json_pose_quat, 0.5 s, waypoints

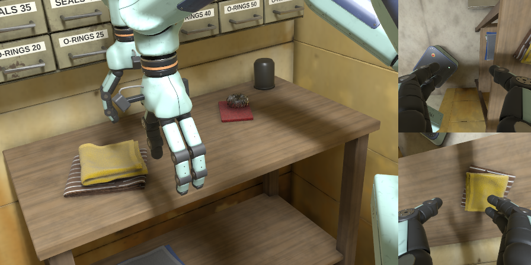R 727 -372 172, 2 -1 -100, 87 50 1, 99, tips 0 -62 177, 15 60 178, -15 60 178. L 543 -102 194, 0 0 -100, 72 -70 0, 109, tips 0 67 177, 15 -65 179, -15 -65 178. Camera 274 543 610, 28 -85 -46, -96 -28 -7
{"right": {"position": [0.727, -0.372, 0.172], "rotation": [0.009, 0.500, 0.866, 0.002], "gripper": 0.099, "thumb": [0.000, -0.062, 0.177], "index": [0.015, 0.060, 0.178], "middle": [-0.015, 0.060, 0.178]}, "left": {"position": [0.543, -0.102, 0.194], "rotation": [0.001, -0.921, -0.390, 0.002], "gripper": 0.109, "thumb": [0.000, 0.067, 0.177], "index": [0.015, -0.065, 0.179], "middle": [-0.015, -0.065, 0.178]}}

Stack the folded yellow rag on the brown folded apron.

{"right": {"position": [0.719, -0.374, 0.179], "rotation": [0.001, 0.500, 0.866, -0.001], "gripper": 0.101, "middle": [-0.015, 0.061, 0.178]}, "left": {"gripper": 0.110}}
